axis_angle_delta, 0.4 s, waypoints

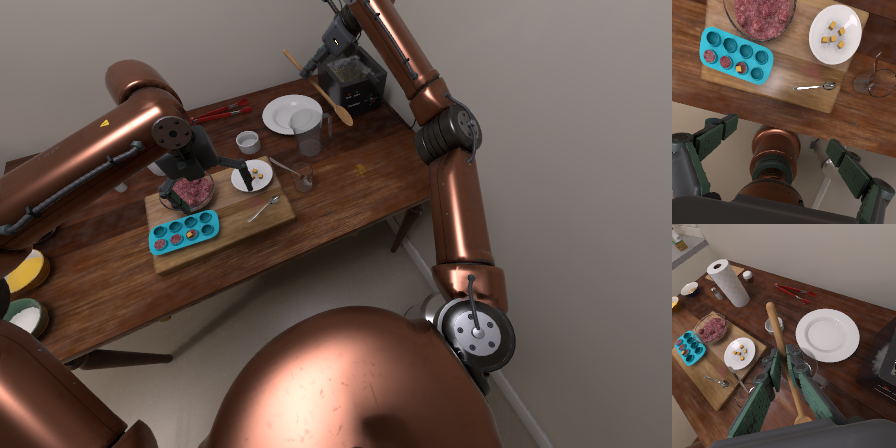R 881 -286 332, 46 50 -73, 73 -68 0, 11. L 595 75 265, 0 0 -100, 0 -100 0, 138. Camera 167 -29 757, 43 -21 -88, -44 -90 0

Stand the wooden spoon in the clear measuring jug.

right position: 10.3 6.1 3.3; rotation: 0.52 -0.62 -0.59 21.7; gripper: 0.0
left position: 0.0 0.0 0.0; rotation: -0.95 0.27 -0.15 0.1
